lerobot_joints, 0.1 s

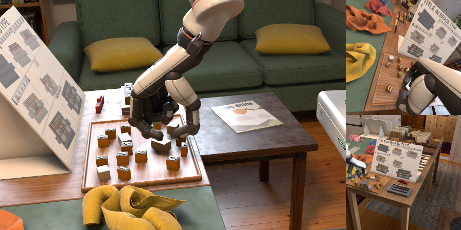R joints -23 7 123 -44 38 58, 542 155 50, -15 4 -99, 94 -30 -16, 10, tips 25 44 155, 25 89 157, 9 62 105, -14 57 94, -31 55 85. Torso joints 431. Camera 503 997 474, 4 -91 -40, -100 -2 -5
{"j1.pos": -22.7, "j2.pos": 7.5, "j3.pos": 123.1, "j4.pos": -44.4, "j5.pos": 37.8, "j6.pos": 57.6, "grip.pos": 7, "thumb_x.pos": 24.6, "thumb_y.pos": 44.5, "thumb_z.pos": 155.0, "index_x.pos": 24.6, "index_y.pos": 89.5, "index_z.pos": 157.2, "middle_x.pos": 9.3, "middle_y.pos": 61.9, "middle_z.pos": 104.7, "ring_x.pos": -13.9, "ring_y.pos": 57.0, "ring_z.pos": 94.0, "little_x.pos": -30.6, "little_y.pos": 55.2, "little_z.pos": 84.7, "t1.pos": 430.5}

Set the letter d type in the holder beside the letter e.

{"j1.pos": -25.5, "j2.pos": 8.9, "j3.pos": 122.9, "j4.pos": -46.0, "j5.pos": 39.0, "j6.pos": 63.2, "grip.pos": 7, "thumb_x.pos": 24.6, "thumb_y.pos": 44.6, "thumb_z.pos": 154.9, "index_x.pos": 24.3, "index_y.pos": 89.2, "index_z.pos": 157.0, "middle_x.pos": 9.3, "middle_y.pos": 62.0, "middle_z.pos": 105.0, "ring_x.pos": -14.0, "ring_y.pos": 57.0, "ring_z.pos": 94.1, "little_x.pos": -30.0, "little_y.pos": 55.3, "little_z.pos": 84.3, "t1.pos": 430.5}
